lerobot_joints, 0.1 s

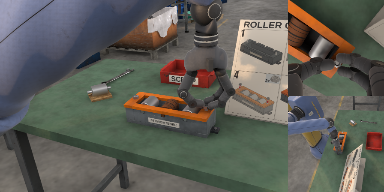R joints 136 44 -134 116 -68 24 -163, 679 -314 925, 0 0 -100, 73 -68 -1, 4, tips 0 -14 158, 15 9 159, -15 14 160. Torso joints 515. Base. Camera 63 -713 1306, 63 65 -42, 69 -72 -8
{"j1.pos": 136.3, "j2.pos": 44.1, "j3.pos": -134.2, "j4.pos": 116.3, "j5.pos": -68.3, "j6.pos": 24.3, "j7.pos": -162.6, "grip.pos": 2, "thumb_x.pos": 0.0, "thumb_y.pos": -14.5, "thumb_z.pos": 158.4, "index_x.pos": 15.2, "index_y.pos": 9.4, "index_z.pos": 159.4, "middle_x.pos": -15.2, "middle_y.pos": 14.0, "middle_z.pos": 160.0, "t1.pos": 514.8, "forward.pos": 0.0, "left.pos": 0.0, "turn_left.pos": 0.0}

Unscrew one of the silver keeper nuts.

{"j1.pos": 136.6, "j2.pos": 44.1, "j3.pos": -134.1, "j4.pos": 116.2, "j5.pos": -68.6, "j6.pos": 24.7, "j7.pos": -162.5, "grip.pos": 0, "thumb_x.pos": 0.0, "thumb_y.pos": -12.3, "thumb_z.pos": 157.1, "index_x.pos": 15.2, "index_y.pos": 8.3, "index_z.pos": 159.1, "middle_x.pos": -15.2, "middle_y.pos": 11.3, "middle_z.pos": 159.1, "t1.pos": 514.8, "forward.pos": 0.0, "left.pos": 0.0, "turn_left.pos": 0.0}
